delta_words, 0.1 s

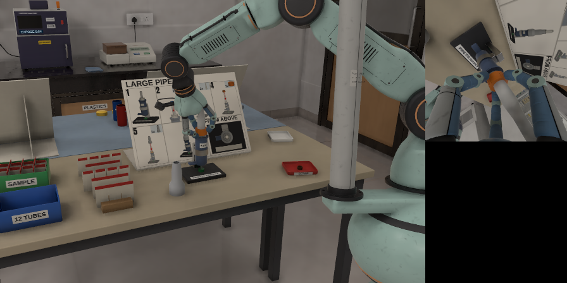R -34 402 1197, 25 88 40, 49 -47 73, 33, tips 0 -23 146, 22 12 146, -22 13 147. Base. Camera 555, 0 35 94, 100 -1 0

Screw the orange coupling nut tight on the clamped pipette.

R down 1 away 3 cw 21 close 14t500507498i487498495m513493494 B500500500
